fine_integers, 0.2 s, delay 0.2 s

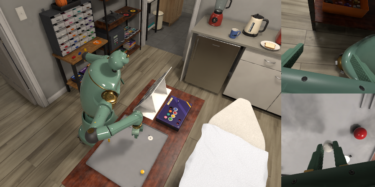R 358 -433 799, 0 0 -100, 23 97 -1, 23. L 209 352 558, 49 -42 -77, -65 -76 0, 110. Base. Camera 315 -1135 1930, 6 70 -71, 100 -6 3
35798,-43260,79910,-3592,-31194,78,2271,20922,35231,55816,25804,-9589,9359,11000,0,0,0

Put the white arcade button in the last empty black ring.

41650,-37973,82219,-5767,-30862,99,0,20937,35241,55803,25803,-9588,9353,11000,0,0,0
